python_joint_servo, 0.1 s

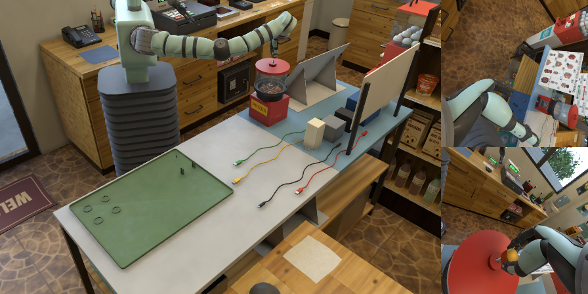R joints 78 42 -33 44 133 -116 -25, 601 -235 349, 0 0 -100, 17 99 0, 22, tips 12 20 104, 20 54 105, 5 57 105. L joints -38 71 50 138 132 -68 136, 299 300 374, 36 -93 -8, -39 -23 89, 81, tips 13 10 103, 18 -89 104, 3 -90 105. Torso joints 343. Base. Camera -16 -1743 1063, 19 77 -62, 97 -23 1
right.servo_j([1.356, 0.734, -0.576, 0.765, 2.321, -2.020, -0.438])
right.gripper.move(0.022)
right.move_thumb(0.012, 0.020, 0.104)
right.move_index(0.020, 0.054, 0.105)
right.move_middle(0.005, 0.057, 0.105)
left.servo_j([-0.665, 1.238, 0.871, 2.402, 2.311, -1.179, 2.373])
left.gripper.move(0.081)
left.move_thumb(0.013, 0.010, 0.103)
left.move_index(0.018, -0.089, 0.104)
left.move_middle(0.003, -0.090, 0.105)
torso.move(0.343)
base.move(0.000, 0.000, 0.000)

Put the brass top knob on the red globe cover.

right.servo_j([1.347, 0.737, -0.576, 0.782, 2.319, -2.014, -0.434])
right.gripper.move(0.008)
right.move_thumb(0.012, 0.026, 0.103)
right.move_index(0.020, 0.051, 0.105)
right.move_middle(0.006, 0.054, 0.104)
left.move_middle(0.003, -0.089, 0.105)
